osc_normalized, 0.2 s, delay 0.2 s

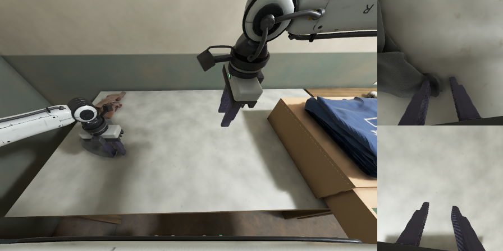R 436 -114 1051, 17 0 -98, 98 2 17, 44. L 438 325 818, 0 1 -100, 2 -100 -1, 39. Base. Head 0 49. Camera 147 -1 1333, 66 0 -75, 0 -100 0

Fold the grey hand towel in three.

[0.000, 0.000, 0.000, 0.000, 0.000, 0.000, 0.31, -0.003, 0.011, 0.005, -0.009, 0.001, 0.007, 0.70, 0.000, 0.000, 0.000, 0.000, 0.000]
